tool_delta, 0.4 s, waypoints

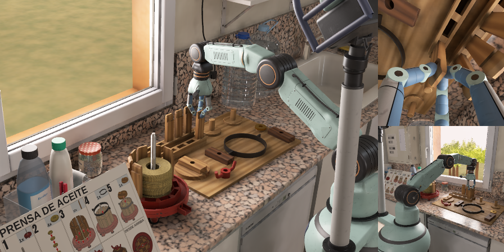R 75 917 1921, 0 100 1, -74 -1 68, 3, tips 0 -14 146, 4 5 145, -6 5 144. Base. Camera 1060, 2 45 89, 100 -4 0

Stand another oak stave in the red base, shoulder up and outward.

R506494457500500501528t500528481i470480469m529481472 B500500500
